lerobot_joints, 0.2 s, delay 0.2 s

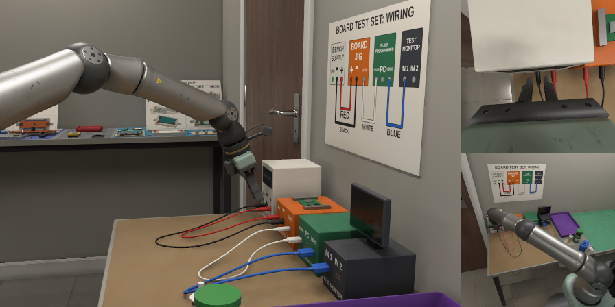R joints 35 67 -37 56 25 47 29, 475 -623 70, 0 -39 -92, -100 1 0, 22. Torso joints 471. Camera -654 -332 365, 97 -19 -16, -19 -98 0
{"j1.pos": 34.9, "j2.pos": 66.5, "j3.pos": -37.2, "j4.pos": 55.8, "j5.pos": 25.0, "j6.pos": 46.5, "j7.pos": 29.3, "grip.pos": 20, "t1.pos": 470.6}

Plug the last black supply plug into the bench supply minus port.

{"j1.pos": 30.4, "j2.pos": 55.4, "j3.pos": -38.9, "j4.pos": 67.8, "j5.pos": 25.5, "j6.pos": 50.8, "j7.pos": 25.4, "grip.pos": 48, "t1.pos": 470.2}
